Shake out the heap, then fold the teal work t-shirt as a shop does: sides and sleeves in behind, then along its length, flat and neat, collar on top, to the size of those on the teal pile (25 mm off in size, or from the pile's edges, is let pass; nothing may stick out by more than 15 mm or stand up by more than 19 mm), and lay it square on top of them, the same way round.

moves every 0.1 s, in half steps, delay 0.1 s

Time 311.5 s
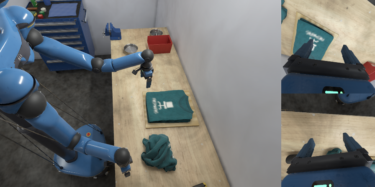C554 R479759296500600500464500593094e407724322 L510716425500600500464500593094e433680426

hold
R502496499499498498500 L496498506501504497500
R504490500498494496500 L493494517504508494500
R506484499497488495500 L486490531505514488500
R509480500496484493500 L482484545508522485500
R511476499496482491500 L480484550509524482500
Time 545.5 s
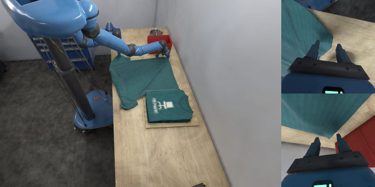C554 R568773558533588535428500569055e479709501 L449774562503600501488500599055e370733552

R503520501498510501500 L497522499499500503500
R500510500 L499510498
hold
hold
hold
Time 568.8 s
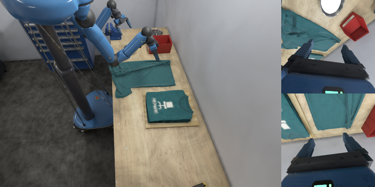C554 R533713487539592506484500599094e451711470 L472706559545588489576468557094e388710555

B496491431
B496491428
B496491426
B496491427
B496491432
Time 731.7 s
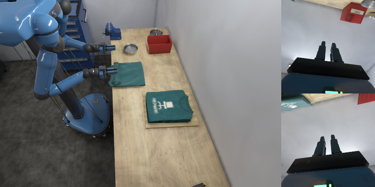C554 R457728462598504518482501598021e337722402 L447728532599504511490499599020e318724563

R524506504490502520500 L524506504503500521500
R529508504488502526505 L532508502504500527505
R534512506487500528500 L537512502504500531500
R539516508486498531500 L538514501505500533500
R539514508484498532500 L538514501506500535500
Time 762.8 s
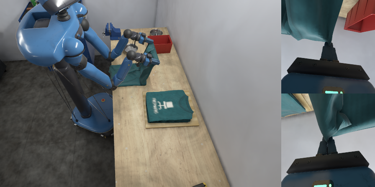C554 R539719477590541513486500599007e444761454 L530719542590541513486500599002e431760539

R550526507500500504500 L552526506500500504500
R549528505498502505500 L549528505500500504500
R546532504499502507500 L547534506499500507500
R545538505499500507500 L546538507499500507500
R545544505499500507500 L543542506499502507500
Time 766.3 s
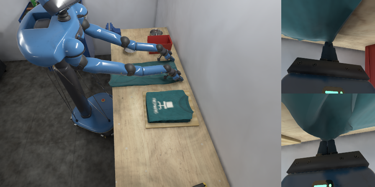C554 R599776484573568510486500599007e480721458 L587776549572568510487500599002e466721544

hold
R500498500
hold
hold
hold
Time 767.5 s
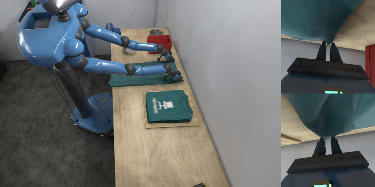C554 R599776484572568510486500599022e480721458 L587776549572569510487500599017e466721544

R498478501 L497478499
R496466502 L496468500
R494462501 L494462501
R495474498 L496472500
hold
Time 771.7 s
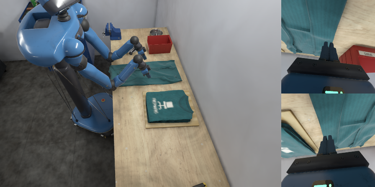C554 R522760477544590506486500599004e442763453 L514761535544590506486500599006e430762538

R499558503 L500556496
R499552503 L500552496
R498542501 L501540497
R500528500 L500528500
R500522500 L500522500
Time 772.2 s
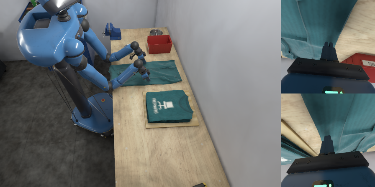C554 R522774477543590506486500599000e435766451 L515774534544590506486500599000e423765539

R500520500 L498522501501500502500
R500514500 L498514501
R498504501
R498500505 L500498496
R497500512 L502498490
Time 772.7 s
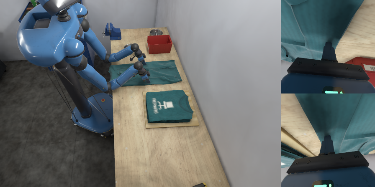C554 R522778477543590506486499599000e433767450 L514778534543590506486500599000e421766539

R497500517 L503500488
R497500517 L501500488
R499498516 L501500488
R498498514 L502500490
hold
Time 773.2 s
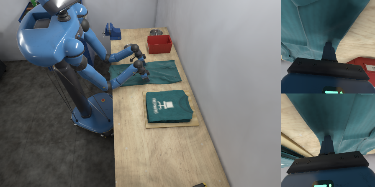C554 R522778481543590506486500599000e433767452 L515778531543590506486500599000e422766538

R499496503 L499496498
R500478500 L499476498
R500458500 L500456500
R501452493 L499452507
R502458486 L499458512
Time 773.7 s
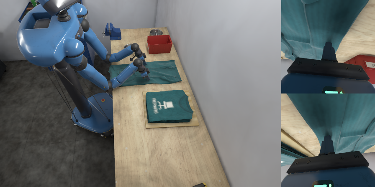C554 R522773482543590507486499599000e435766453 L515773530543590506486500599000e424765537

R501474488 L499476507
hold
hold
hold
R537506498504502500500 L534504510495500498500
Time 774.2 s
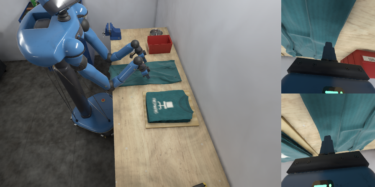C554 R522768480543590506486499599000e438765453 L515768531543590506486500599000e427763537

R573512495508502498500 L568510520489500496500
R587514496513500498500 L583514524488500495500
R587514496513500498500 L582516522488500495500
R584512495512500497500 L579512521488500493500
R578512495512500497500 L573510522488500493500
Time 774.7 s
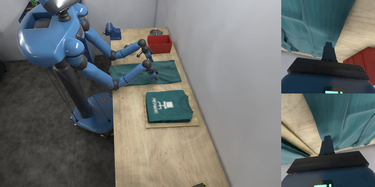C554 R544772479544589515487490599000e450758452 L536772537547588497486511598000e437757542

R547516497508500498500 L545516514
R515522499 L515522504
R500524500 L500524500
R497520499 L498520501
R498512501 L498512501
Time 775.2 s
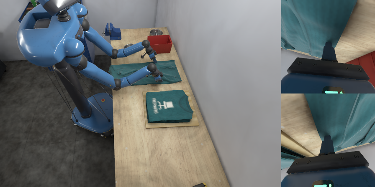C554 R550777478544588518487487598000e453757451 L541777539548587494487514598000e439755543

L500504500
R500500509 L502500495
R497500517 L501500488
R496500520 L502498486
R496498520 L502498486
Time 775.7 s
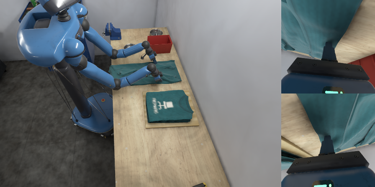C554 R550778481545588518487487598000e452757451 L542778538548587494487514598000e439756543

R497498521 L502498486
R497500521 L500500487
R498500519 L500500487
R497500517 L501500488
R499498512 L501500493
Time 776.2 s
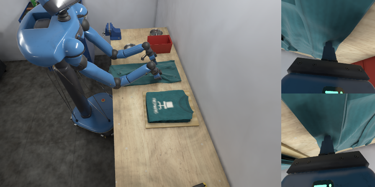C554 R549778486545588518487487598000e452756454 L542778534548587494486514598000e439755541

R500494504 L500496496
R498476501 L499476498
R501458497 L501456502
R509456487497500499500 L505454511503500501500
R515464477493500499500 L511464519507500501500
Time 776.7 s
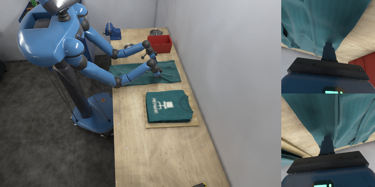C554 R550771486545588517487487598000e454754455 L543770534548587495487513598000e442753541

R520468472490500498500 L513470522510500502500
R520472472490500498500 L513470522510500502500
R514482482 L507482514
R504494494498500501500
hold
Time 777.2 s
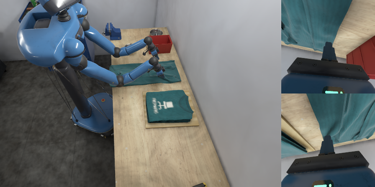C554 R554765481546588512487493599000e459751455 L545765538547588500487507599000e446749541

R498498501
hold
hold
R527508500504500494500 L529508504499498494500
R554518501506502490500 L555516509497498488500
R564520500508502489500 L563520511496500487500
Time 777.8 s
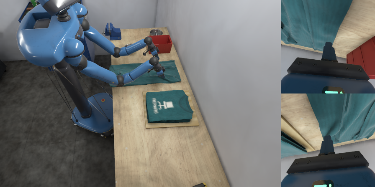C554 R556766481547587513487493599000e459750454 L548766539549587500486508599000e447749542

R564520500510500488500 L563522511496500487500
R564518500509500487500 L563520510496498487500
R558520501507502488500 L557518508496498487500
R535520499 L536520505
R511522499503500496500 L512522503498500496500
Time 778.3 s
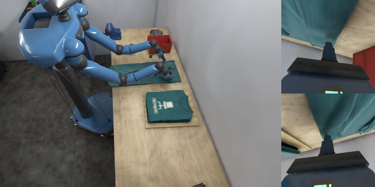C554 R573772481556581518487487598000e465745453 L565772541559581497486513598000e452743544

R502522499 L501522502
R497522499 L498522501
R498512501 L499512498
L499504498
R500500509 L500500496
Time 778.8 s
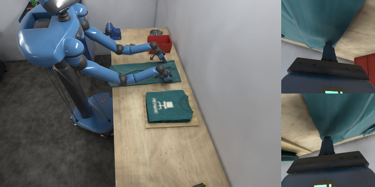C554 R574777481557580519487486598000e464746452 L566777542560580497486514598000e452743544

R497500517 L499500494
R497500521 L499498494
R495500522 L502498495
R495500522 L502500495
R497500521 L501500493
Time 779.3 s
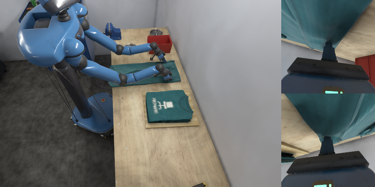C554 R574777485557580519487486598000e464745454 L567777540560580497486514598000e452743543

R497498521 L501498493
R496498520 L501498493
R497500512
R500496504 L499494498
R500476500 L500476500
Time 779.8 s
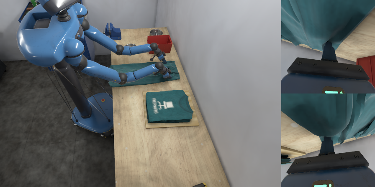C554 R573778491557580519487486598000e464745457 L567777539560580497486514598000e453742542

R498456496498500501500 L498456501
R495452485496500502500 L491452504504500503500
R490458471493500504500 L483460506507500505500
R489464463490500503500 L481464507510500506500
R488468466490500503500 L483468506509500505500
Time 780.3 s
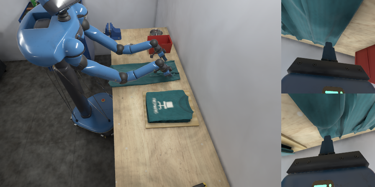C554 R572767486556581516487490599000e466743456 L564767540558581500486510598000e454741542

R492482479 L490480503
L496494502501500502500
R500498500
hold
R504500503 L503500501
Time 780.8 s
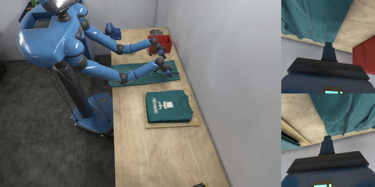C554 R570764483555582513487493599000e466743455 L563763540557582502486507599000e454741542

R523510515499500494500 L522506505502500495500
R545520529498500487500 L543512510503500488500
R556526537499500485500 L554516514504500485500
R553528536499500485500 L552516515505500487500
R535530521499500489500 L536516509504500489500
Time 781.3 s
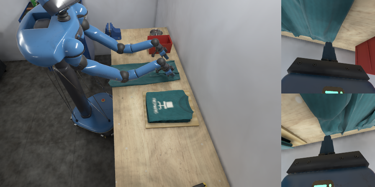C554 R579767488561578513486494599000e469739458 L571766542562578504486506599000e456738542

R512532507 L518514505
R503534501 L510514502
R500532500 L507512501500500500500
R500520500 L505508502
R500508500
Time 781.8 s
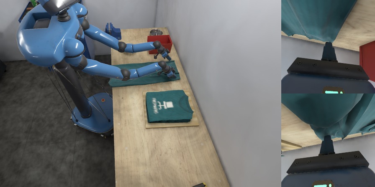C554 R584776491564576512486495599000e470737460 L577770544565575505487505599000e459734543

R501502493 L500500500
R504500485
R504500480
R504500480
R505500482
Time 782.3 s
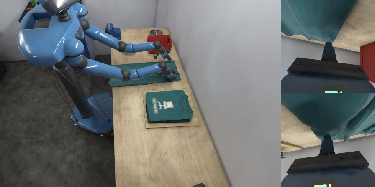C554 R585778488564576513486495599000e470737458 L577771544565575505487505599000e459734543

R506500484
R502500490
R500498496 L500500500
R500496500 L500510500
R500492500 L500518500
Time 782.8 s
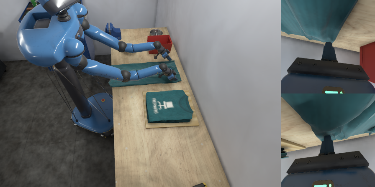C554 R585778485564576513486495599000e470737457 L577771544565576505487505599000e459734543

R500492500 L498524501
R500492500 L498522501
L498512501
hold
L499500498
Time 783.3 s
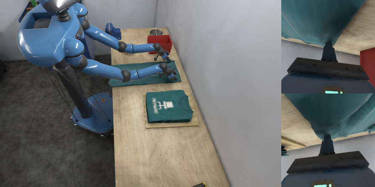C554 R585776485564576512486495599000e471737457 L577776544565576505487505599000e459734543

hold
hold
R501498506502500499500 L501498497
R502498513504500498500 L501498493497500499500
R503500516 L502498490
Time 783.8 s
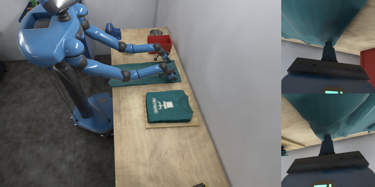C554 R586776486565575513486494599000e471737457 L577776544565575505487505599000e459734543

R503500516503500501500 L503500492497500499500
R503500514504500500500 L503500492
R503498514 L502500490498500501500
R503500514502500499500 L502498490497500499500
R503498514504500498500 L501498493497500499500
